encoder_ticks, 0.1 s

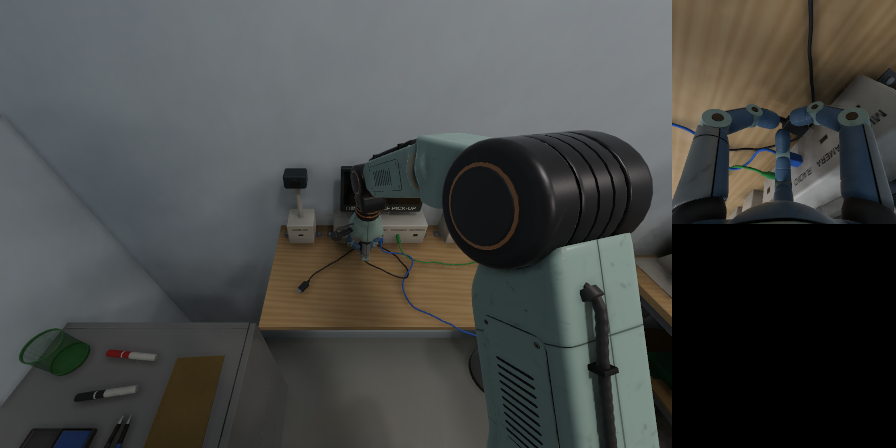R joints -15 28 91 -4 51 17, 516 133 38, 4 -1 -100, 100 0 4, 15, tips 0 -14 132, 16 7 134, -14 7 133. Torso joints 268. Base. Head 0 44. Camera 55 210 591, 72 0 -70, 0 -100 0
1881,2362,3082,2004,2630,2242,15,0,-14,132,16,7,134,-14,7,133,268,0,0,2048,2049,2550

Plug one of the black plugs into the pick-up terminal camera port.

1882,2370,3072,2006,2630,2241,1,0,-11,130,6,4,128,-6,4,128,268,0,0,2048,2049,2550
